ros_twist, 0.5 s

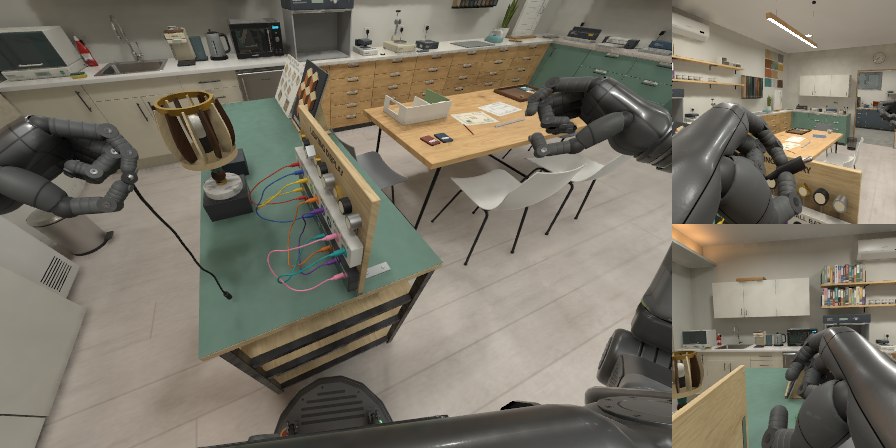R 386 -332 452, 39 79 -48, 79 -1 62, 15, tips 17 26 107, 17 68 108, 6 44 74, -10 40 66, -22 39 60. L 303 194 451, 9 -87 -48, -74 27 -62, 1, tips 18 -34 106, 19 -56 108, 6 -46 62, -10 -44 56, -22 -42 51. Base. Head -6 47. Camera 70 -8 605, 68 -7 -73, -10 -100 0

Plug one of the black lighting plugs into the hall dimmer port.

right_twist: {linear: {x: 0.000, y: 0.000, z: 0.000}, angular: {x: 0.00, y: 0.00, z: 0.00}}
right_gripper: {position: 0.015}
right_thumb: {thumb_x: 0.000, thumb_y: 0.000, thumb_z: 0.000}
right_index: {index_x: 0.000, index_y: 0.000, index_z: 0.000}
right_middle: {middle_x: 0.000, middle_y: 0.000, middle_z: 0.000}
right_ring: {ring_x: 0.000, ring_y: 0.000, ring_z: 0.000}
right_little: {little_x: 0.000, little_y: 0.000, little_z: 0.000}
left_twist: {linear: {x: 0.046, y: -0.030, z: 0.001}, angular: {x: 0.00, y: 0.00, z: 0.14}}
left_gripper: {position: 0.000}
left_thumb: {thumb_x: 0.000, thumb_y: 0.000, thumb_z: 0.000}
left_index: {index_x: 0.000, index_y: 0.000, index_z: 0.000}
left_middle: {middle_x: 0.000, middle_y: 0.000, middle_z: 0.000}
left_ring: {ring_x: 0.000, ring_y: 0.000, ring_z: 0.000}
left_little: {little_x: 0.000, little_y: 0.000, little_z: 0.000}
cmd_vel: {linear: {x: 0.000, y: 0.000}, angular: {z: 0.000}}
head: {pan: 0.00, tilt: 0.00}
